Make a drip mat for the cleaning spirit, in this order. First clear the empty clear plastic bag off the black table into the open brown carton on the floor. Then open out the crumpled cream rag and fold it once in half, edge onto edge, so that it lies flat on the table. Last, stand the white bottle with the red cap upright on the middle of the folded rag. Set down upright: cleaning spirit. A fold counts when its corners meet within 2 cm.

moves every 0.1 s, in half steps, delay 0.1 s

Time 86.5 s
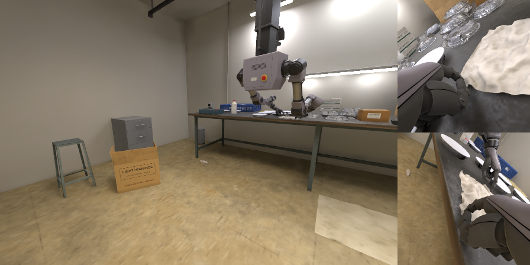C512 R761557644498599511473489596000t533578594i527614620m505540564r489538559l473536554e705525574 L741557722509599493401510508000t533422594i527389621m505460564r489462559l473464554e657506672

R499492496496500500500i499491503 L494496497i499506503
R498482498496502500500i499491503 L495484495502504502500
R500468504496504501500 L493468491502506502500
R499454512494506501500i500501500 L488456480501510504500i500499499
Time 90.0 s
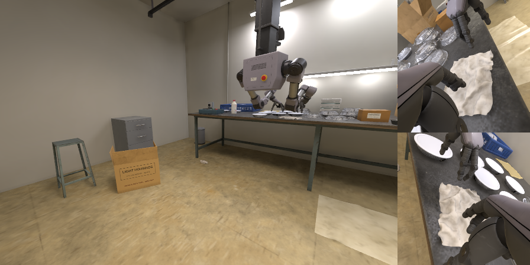C512 R758536653495600495491505600090t517495625i526606624m505595626r489539564l473537559e702517594 L725536700499600500407499536096t515512623i526398626m505394625r489460566l473462559e654516656

hold
hold
Rm500501500
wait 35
B496504496
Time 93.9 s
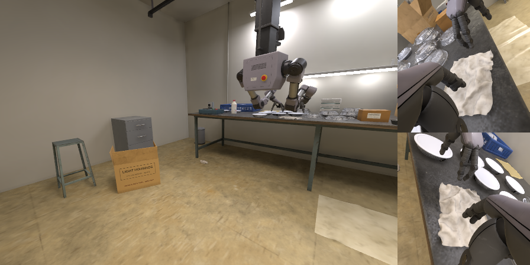C512 R758536653495600495491505600096t515487623i526606624m505606625r489540566l473537559e702517594 L725536700499600500407499536096t515512623i526398626m505394625r489460566l473462559e654516656

B486514488
B476525480
L490504501 B469533474
B469533474
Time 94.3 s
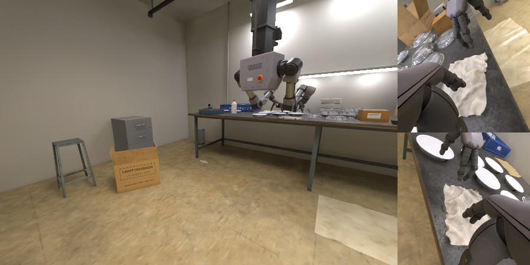C512 R749536648495600495497505600096t515487623i526606624m505606625r489540566l473537559e690517592 L718536697499600500409499541096t515512623i526398626m505394625r489460566l473462559e645516657

B476525480
B487513489
hold
hold
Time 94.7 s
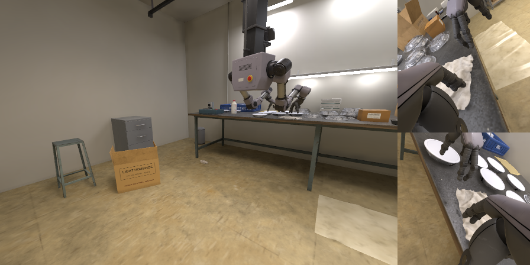C512 R741536645495600495501505600096t515487623i526606624m505606625r489540566l473537559e680517591 L712536695499600500411499545096t515512623i526398626m505394625r489460566l473462559e638516658

hold
hold
hold
hold
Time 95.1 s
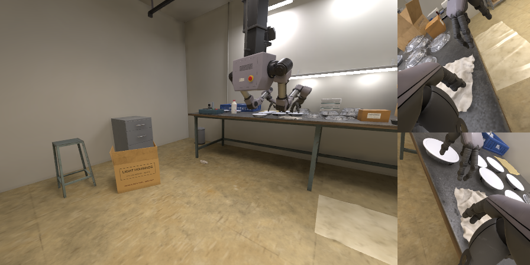C512 R742536645495600495501505600096t515487623i526606624m505606625r489540566l473537559e681517591 L713536695499600500410499545096t515512623i526398626m505394625r489460566l473462559e639516657

hold
hold
hold
hold
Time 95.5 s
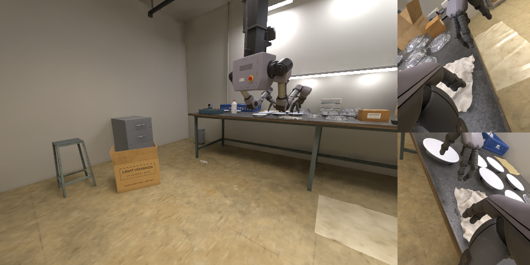C512 R742536645495600495501505600096t515487623i526606624m505606625r489540566l473537559e681517591 L713536695499600500410499545096t515512623i526398626m505394625r489460566l473462559e639516657

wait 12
Rt500503501i500497501m500497500 Lt500497501i500499499m500503500
R502502502t500506501i499494501m500498500 L502502500500498500500t500494502
R504502502500502500500m500495500 L504502500500496500500i500501499m500505500
R505504505500504498500t500506501i500497501m500498500 L506504501500496500500t500491502i500498500m500503501
R507504505502504498500t500512502i500494501m500494500r500500498l500500499 L508504501500496500500t499498500i500495498m500502500
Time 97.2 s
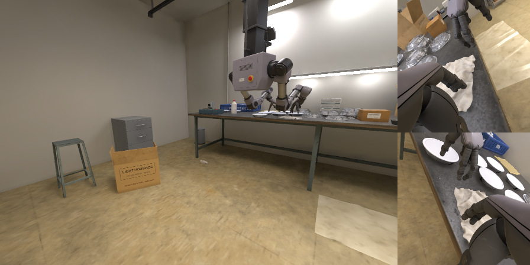C512 R742536645494600495501505600094t515493624i525600625m505603625r489540566l473537559e681517591 L714537695499600500410499543093t516507624i525402627m505397625r489460566l473462559e639516657

R507506507502504498500t500504500i500496500m500497500r500500499l500500501 L508504501500494500500t499497499i500499498m500504500
R509504505500504498500t500502499i500497499m500495500l500500501 L508504501500494500500t500498499i500503499m500505500
R507504507500504498500t500500499i500497499m500495500r500500501 L508506501500494500500t500496500i500505500m500505500
R507506507500506500500t500503500i500495500m500495500 L508506503500492500500t500495500i499506500m500505500
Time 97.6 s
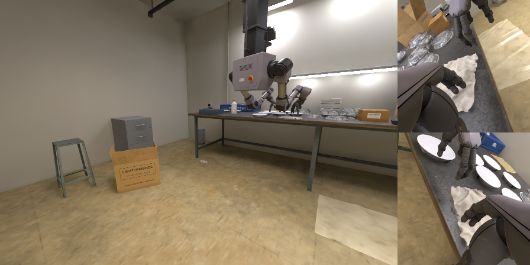C512 R744537647496600496504504600081t515500624i525595625m505597625r489540565l473537560e681516591 L716538695499600500408499539084t515501624i525402625m505403625r489460566l473462559e640516656

R507506507502506500500t500504500i499495500m500495500 L508504503500492500500t500495500i499506500m500505500
R509504507502504498500t500505500i500495500m500495500 L508504501500494498500t500495500i499506500m500505500
R509504505500504498500t500505500i500495500m500495500 L508504501500494498500t500495500i499506500m500505500
R507506507500504498500t499505500i500495500m500495500 L508506501500494500500t500495500i499506500m500505500
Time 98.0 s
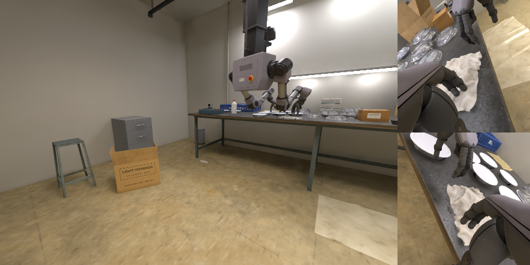C512 R746539648496600497508503600070t516505624i524589625m505590625r489540566l473537560e682516591 L717539695500600500406500535071t515496624i524410625m505409625r489460566l473462559e640516656

R507506507502504498500t499505500i500495500m500495500 L508506501500494500500t500496500i499506500m500505500
R507506507502504498500t500504500i500495500m500495500 L508504501500494500500t500496500i500505500m500505500
R507506505500504498500t500504500i500495500m500495500 L508506501500494500500t500496500i500505500m500505500
R507504507500504498500t500504500i500496500m500495500 L510504501500494500500t500496500i500505500m500505500
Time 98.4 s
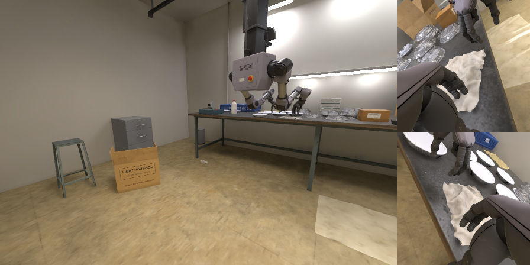C512 R747540650497600498511502599058t515510624i524582625m505584625r489540566l473537560e682516592 L719540695500600500405500530059t515490624i524418625m505416625r489460566l473462559e641515655

R509504507500504498500t500504500i500495500m500495500 L508504503502494500500t500496500i500505500m500505500
R509504507502504498500t500504500i500495500m500495500 L508504501502494500500t500496500i500505500m500505500
R507506505502504498500t500504500i500495500m500495500 L508506501500494500500t500496500i500505500m500505500
R507506505500506498500t500504500i500496500m500495500 L508506501500494498500t500496500i500505500m500505500
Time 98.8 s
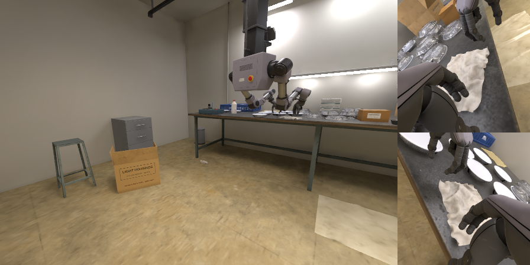C512 R749541651498600499514501599047t515515624i523576625m505578625r489540566l473537560e682516592 L721541696499600500403499526048t515485624i523424625m505422625r489460566l473462559e641515654

R507506507t500504500i500496500m500495500 L508506503500492498500t500496500i500504500m500505500
R507504509502504500500t500504500i500496500m500495500 L508504501500492500500t500496500i500504500m500505500
R509506507502504498500t500504500i500496500m500495500 L508504501500494500500t500496500i500504500m500505500
R507506505500506498500t500504500i500496500m500495500 L508506501500494500500t500496500i500504500m500505500
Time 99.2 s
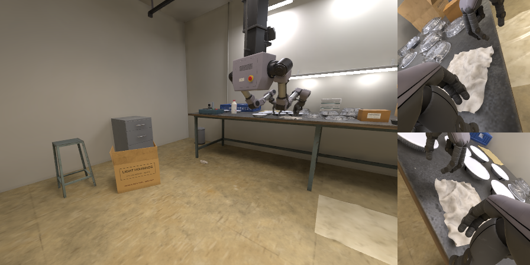C512 R751542653499600500518501598036t515520624i523571625m505571625r489540566l473537560e682515592 L723542696500600500402500521037t515481624i523429625m505428625r489460566l473462559e642515653

R505508505t500504500m500497500 L508508501500494500500t500496500
R505514505502502498500t500504500 L506512501500496500500t500495500
R505520505502502498500t500505499i500498499m500498499l500500499 L506518501500496500500t500494499i500503500m500503499r500500499
R504528502500502500500t500501500i500499500m500500501 L504528500t501487497i499507499m500507498r500500497l500500498
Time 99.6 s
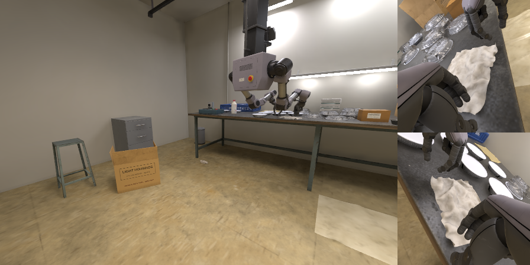C512 R753544654500600500520500598028t515525624i522568625m505567625r489540566l473537560e682515592 L724544697500600500401500517028t515475624i522433625m505433625r489460566l473462559e642515653

R502532502t500502500m500499500 L500534500t500499500i500499500m500501500r500500501l500500501
R500534500t501509499i500497500m500496499r500500498l500500499 L500534500t499503501m500497501r500500501l500500501
R500530500t500501500i500501500m500501500r500499500l500500501 L500530500l500500501
R500522500t500498500r500500501l500500501 L500522500
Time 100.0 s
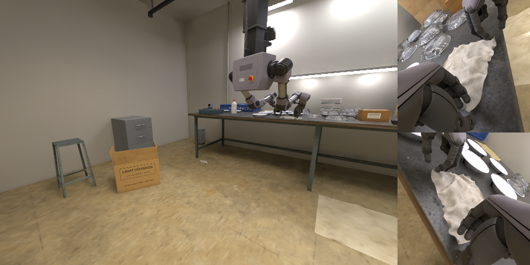C512 R753551654500600500521500598019t516531624i522565625m505565625r489540565l473537559e682516591 L724551697500600500401500516024t515472624i522433625m505434625r489460566l473462560e641516653

R500514500r500500501 L500516500t500501500
hold
R500502500
hold
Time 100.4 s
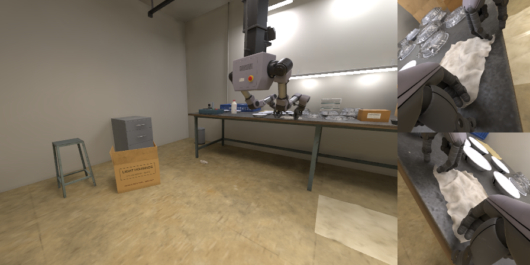C512 R753553654500600500521500598025t515527624i522568625m505567625r489540566l473537560e682517591 L724554697500600500401500516026t515473624i522432625m505433625r489460566l473462560e640516652

hold
L500502500
hold
R500502502t500503500i500498500m500497500 Lt500497500i500503500m500503500
R500502504i500499500m500498500 L504502499t500496500i500501500m500502500
R501502506t501513497i500495499m500494498r500500498l500500498 L506502499t501486497i500506499m500506498r500500498l500500498
R501502506t500501500i500499500m500498500r500501500l500501500 L506502497t503474490i499512496m500512495r500500497l500500497
R501502506t499501501i500498501m500497501r500500501l500500501 L506500497t503475490i499513496m500512495r500500497
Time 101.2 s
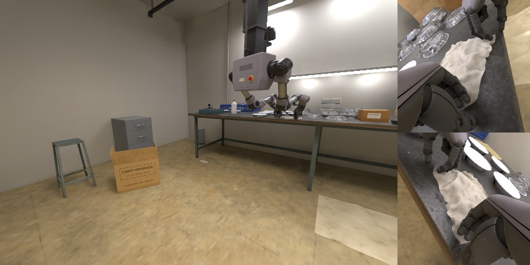C512 R753554655500600500521500598014t516534623i522564624m505563624r489540565l473537559e682516591 L725554696500600500401500516012t516464623i522437624m505438624r489460565l473462559e641515652

R501500508t499499501i500499501m500497501r500500501l500500501 L508500499t503477489i499513496m500512495r500500497l500500498
R501502508t499501501i500498501m500496501 L508500499t503482490i499513495m500509496r500500497l500500498
R501502508t500504500i500496500m500495500 L508500499t503482490i499515494m500508497r500500497l500500498
R501502506t500505500i500496500m500495500 L506500499t503482490i499516494m500507497r500499497l500500498
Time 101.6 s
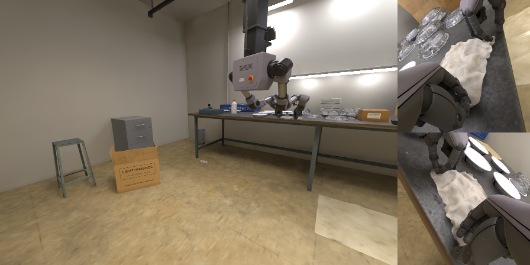C512 R753553657500600500521500598013t515532625i522561625m505559625r489540566l473538560e683515593 L727554696500600500401500516000t517450618i522441624m505449620r489460561l473462556e642514653

Rt500507500i500495500m500495500 Lt503481490i499517494m500507498r500499497l500499498
Ri500496500m500495500 L500502502i499518494l500499498
Rt500508499i500495500m500495500 Lt503480489i498518493m500507497r500499498l500499498
Rt500509499i500495500m500495500 Lt503478488i498519492m500508496l500499498
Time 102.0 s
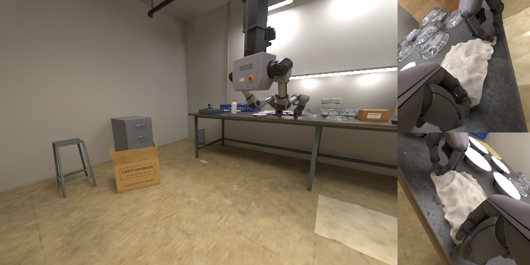C512 R754553657500600500521500598003t515535626i521555625m505552625r489540566l473538560e683515593 L728554696500600500401500516000t516450619i521442625m505452620r488459557l473461553e643514653

Rt500509499i500495500m500495500 Lr500499499
Rt500508499i500495499 Lt503478487i498520492r500499499l500499499
Rt501510498m500498499 Lt503477487
Rt503523491i499489495m500490494r500500498l500500498 Lm500507496
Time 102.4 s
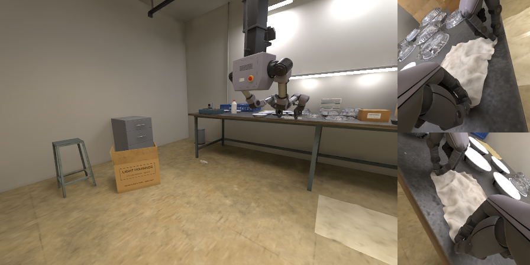C512 R754553657500600500521500598000t514539626i521551626m505548626r489540566l473538560e683515593 L728554696500600500401500516000t516450619i521442625m505454620r488457556l472460551e642514653

R498502500t505536482i498482492m500484490r500500497 L498502500t503477486i498521491
R498500500t506541476i498478490m500482488r500500497l500500497 L498500500t504476485m500508496
R500498500t506537478r500500497
Rr500500497l500500498
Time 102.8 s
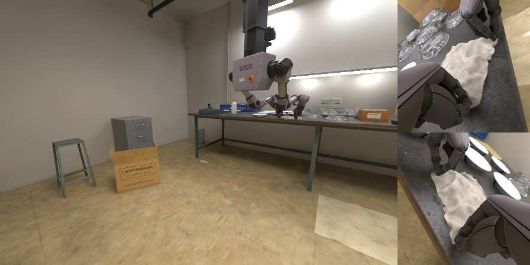C512 R753553657500600500521500598000t514546624i521550626m505545624r489540563l473538557e683515593 L728554696500600500401500516000t516449620i521442625m505456619r488457555l472460551e643514653

R500496500r500500497l500500498 L500498500
Rr500500497l500500498 Li498522491
Rr500501497l500500498
Rr500501497l500501498 Lt504476485
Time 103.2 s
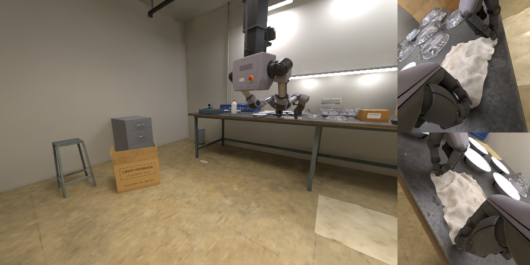C512 R753553657500600500521500598000t514546624i521550626m505545624r489540559l473538554e683515593 L728553696500600500401500516000t516448619i521442626m505458618r488457555l472460551e643514653

Rl500501498 Lt504477486i498523490
Rr500501498l500501498
hold
Rr500502499l500501499
R500500502r500501500
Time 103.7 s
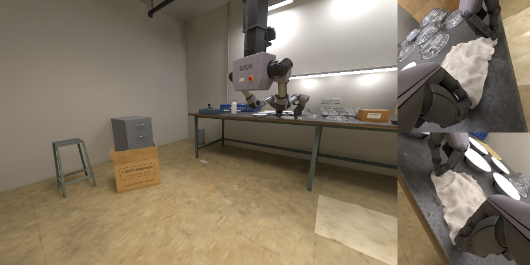C512 R753553657500600500521500598000t514546624i521550626m505545624r488543556l472540551e683515593 L728553696500600500401500516000t516447619i521442626m505458618r488457555l472460551e643514653

Rl500501499
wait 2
R502496500 L500496500500500498500
R502490498502500498500 L498490500
R502482498504498499500 L498480500499502496500
R502474498504496499500 L498470500499502496500
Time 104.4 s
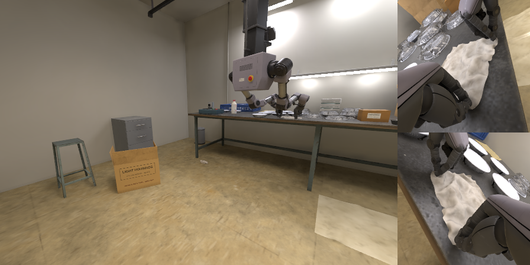C512 R754551657501600501521499598000t514546624i521550626m505545624r488543556l472540551e683515593 L727552696501600500401501516000t516447619i521442626m505458618r488457555l472460551e642515652

R504458499506496499500 L500458500499502494500
R504448499506498499500 L500446500499502494500
R504440497506498499500t501497501i500500499m500505501r500499501l500500501 L500438502499500494500
R502432498506498499500r500498505l500499504 L500432502499500494500
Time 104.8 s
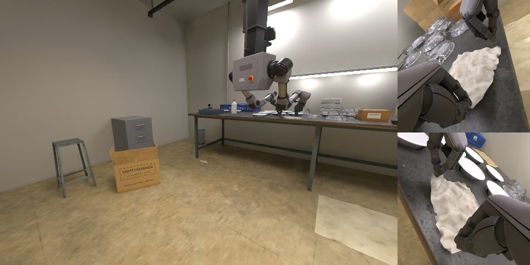C512 R754542657502600505518495598000t514546624i521551626m505545625r488543556l472540551e684514593 L727542696506600499402506518000t516447619i521442626m505458618r488457555l472460551e643514653

R502432498506500501500i500499499r500498507l501498506 L500432502499500494500
R502432500506500501500t501505498i500495498m500500499r500499506l500498505 L500432502499500494500
R502434500506500499500t501510496i499492498m500497498r500501500l500500501 L500434502499500496500
R502434500t501511495i499492497r500500497l500500498 L500434502499500496500
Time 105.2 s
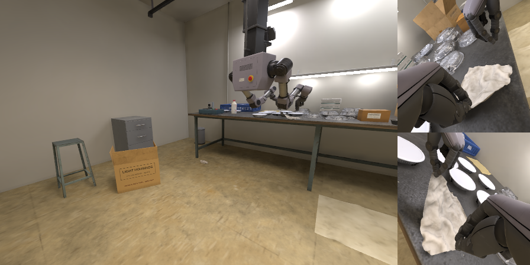C512 R755529657502600510518490598000t515544625i521553626m505548624r489541562l473538556e686512594 L727529696510599499402510518000t516447619i521442626m505458618r488457555l472460551e644512654

R500436500504500500500t501511495r500500497 L500436502
R500438500t500505498i500495498m500501500r500501497l500500498 L500438502498500498500
R502446498502500500500t500501499i500497499m500502501r500501497l500501498 L500446500498500498500
R502452500502500500500r500501499 L500452502
